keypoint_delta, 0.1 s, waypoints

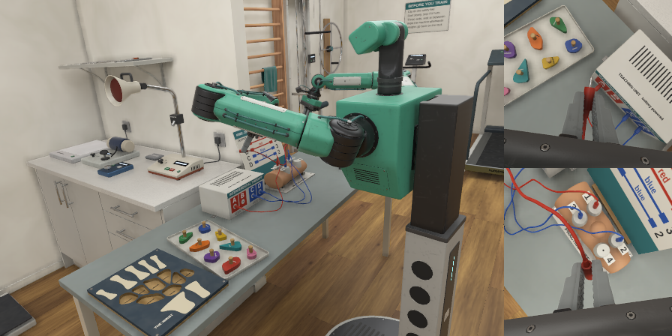R 238 408 1796, -37 93 -1, -44 -17 88, 11. L -64 411 1386, -50 87 1, 1 0 100, 11. Base. Camera 747, -3 34 94, 100 8 0

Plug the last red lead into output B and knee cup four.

R495523509496497510505501490 L501531511501500490501501512 B500499500
